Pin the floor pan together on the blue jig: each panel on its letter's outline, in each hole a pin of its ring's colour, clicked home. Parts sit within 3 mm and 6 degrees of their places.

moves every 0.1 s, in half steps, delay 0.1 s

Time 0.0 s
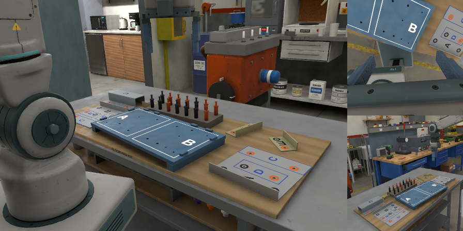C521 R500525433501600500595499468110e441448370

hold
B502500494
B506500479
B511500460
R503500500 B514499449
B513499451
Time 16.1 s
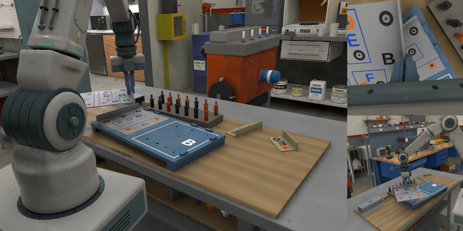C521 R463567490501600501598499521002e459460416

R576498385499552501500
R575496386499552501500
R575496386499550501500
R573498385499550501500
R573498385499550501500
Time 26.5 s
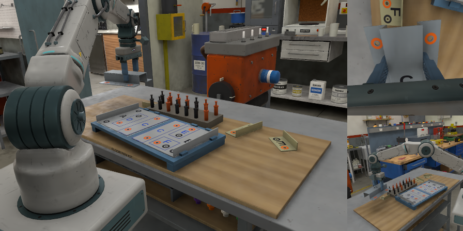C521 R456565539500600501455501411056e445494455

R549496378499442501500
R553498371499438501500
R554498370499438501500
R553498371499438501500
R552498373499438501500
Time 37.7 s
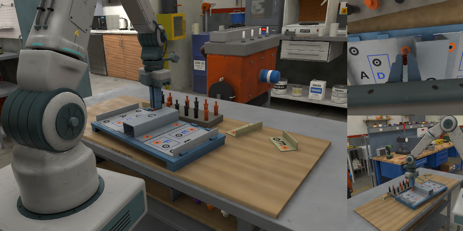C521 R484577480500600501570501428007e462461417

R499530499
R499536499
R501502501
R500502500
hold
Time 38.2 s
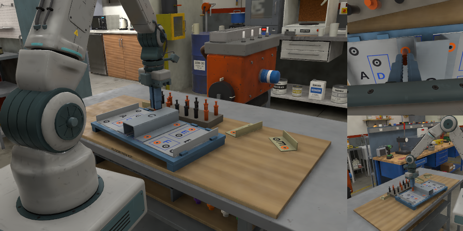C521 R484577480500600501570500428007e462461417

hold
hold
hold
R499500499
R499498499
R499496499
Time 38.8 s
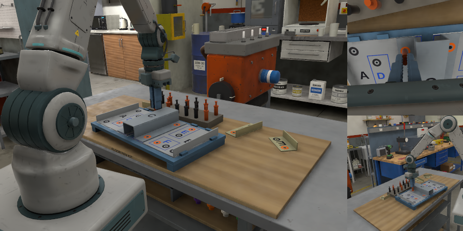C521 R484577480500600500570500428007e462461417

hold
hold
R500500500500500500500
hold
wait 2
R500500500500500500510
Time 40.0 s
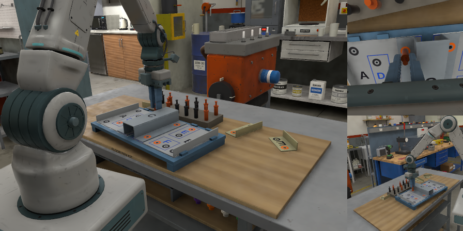C521 R484577480500600500570500428014e462461417

R500462503
R503448511
R508450529
R516470562
R525494593
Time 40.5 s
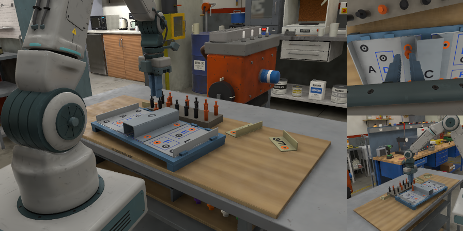C521 R485566484500600501570500428014e460459414

R531512618
R533520625500498500505
R532526624
R528528607500500500500
R520522577
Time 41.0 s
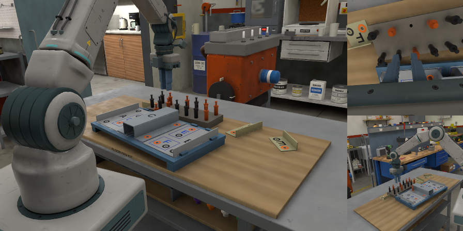C521 R492570513500600500570500429019e467475434

R514514546
R506506520
hold
hold
R500498500
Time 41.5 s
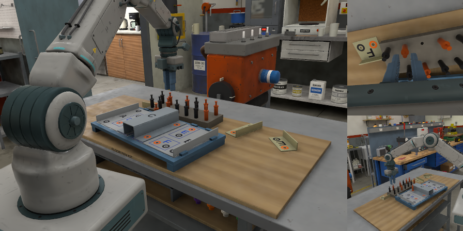C521 R495573522500600500570500428019e469485443

hold
hold
R500508500
R500516500
R500528500
R500534500
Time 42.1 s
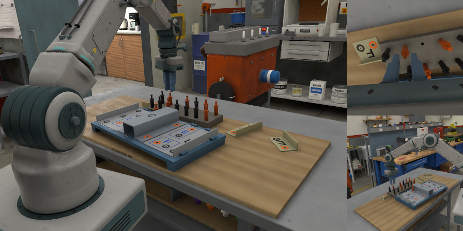C521 R495574522500600500570500428019e469485443

R499526499
R500514500
hold
R500500500
hold
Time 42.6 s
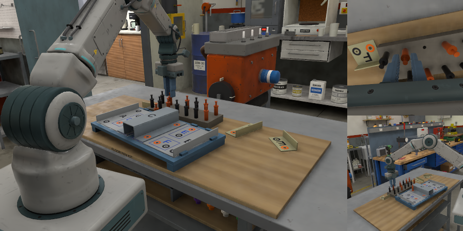C521 R495579522500600500570500428019e470487445

R500500500500500500480
R500500500
hold
hold
hold
hold
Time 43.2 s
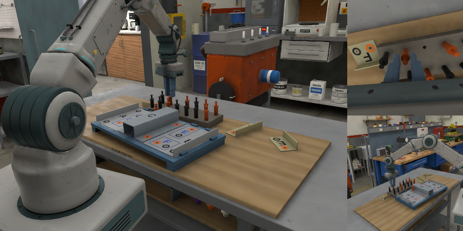C521 R495579522500600500570500428008e470487445

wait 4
R500488500
R500470500
R500438500
R500414500
R499400499
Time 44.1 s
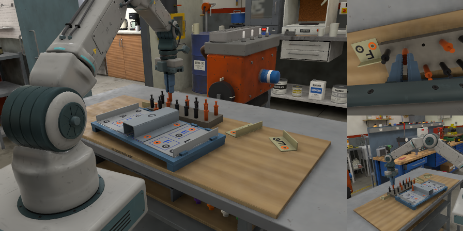C521 R495573522500600500570500428007e469485443

R497408492
R485438472
R473468447
R455488416
R446494394
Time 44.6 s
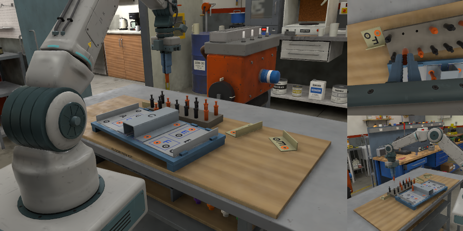C521 R492555516500600500570500428007e466475435

R437498380
R437500377
R437500377
R437500377
R437498380
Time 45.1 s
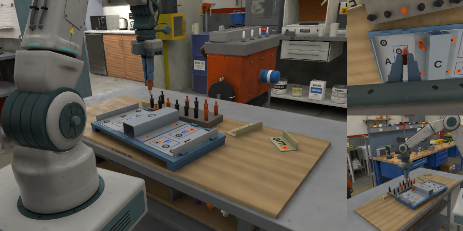C521 R477554487500600500570500428007e456457411

R439500384
R451506404
R464516427
R481540459
R491562483
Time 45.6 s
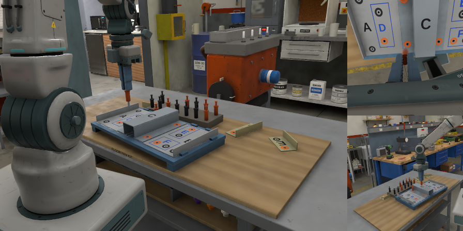C521 R463556461500600500570500428007e447449389

R498566496
R500552500
R500528500
hold
R500500500
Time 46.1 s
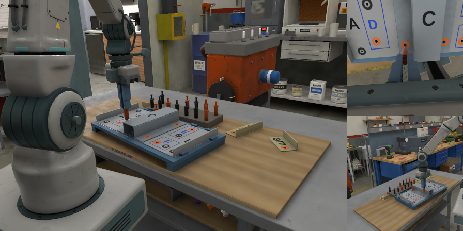C521 R462569459500600500570500428007e449451396

hold
hold
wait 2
R499502501
R499504501
R500508500
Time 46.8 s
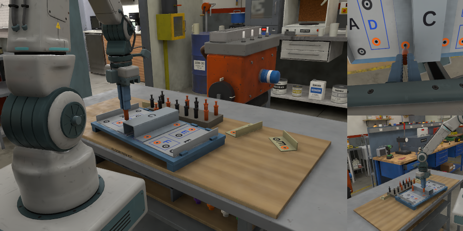C521 R462569459500600500570500428007e449451396

R500510500
R500512500
R500512500
R500512500
R500512500
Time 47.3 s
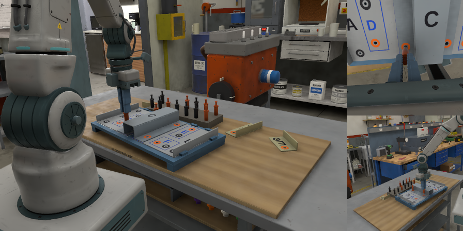C521 R462572459500600500570500428007e449452398

R500512500
R500512500
R501514499
R500516500
R500516500
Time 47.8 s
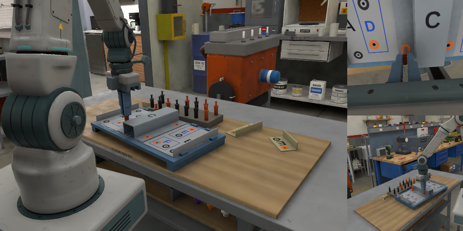C521 R462574459500600500570500428007e450452400

R500516500
R501520499
R501524499
R500526497
R499526499
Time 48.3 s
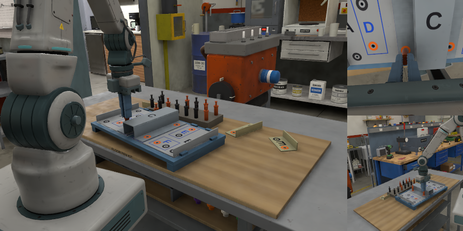C521 R462576459500600500570500428007e450453401

R499524499
R499528499
R499534499
R500502500
hold
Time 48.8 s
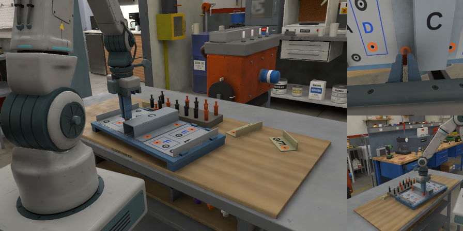C521 R462577459500600500570500428007e451453402

R499502501500500500500
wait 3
R500498500
R500496500
hold
hold
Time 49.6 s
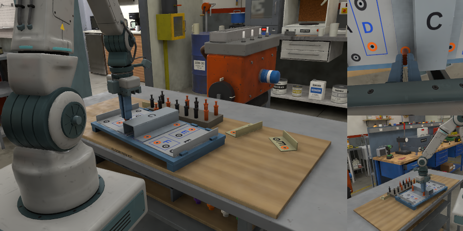C521 R462577459500600500570500428007e450453402

hold
R500500500
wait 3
R500500500500500500510
R500500500500500500507
hold
hold
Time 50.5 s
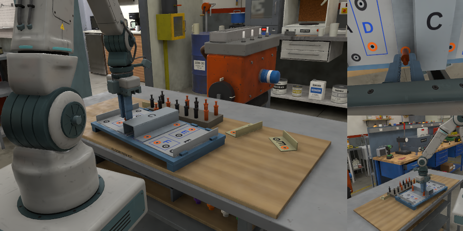C521 R462577459500600500570500428014e450453402

R500494500
R500480500
R501462501
R507448507
R520448522
R545468545
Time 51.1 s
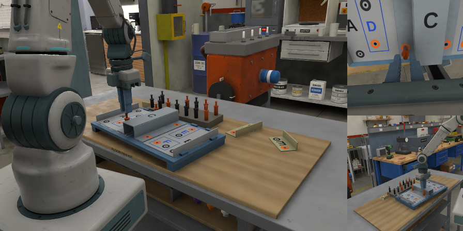C521 R463570460500600500570500428014e449451397

R568492567
R587508585
R595512595500500500505
R597514598
R597516598
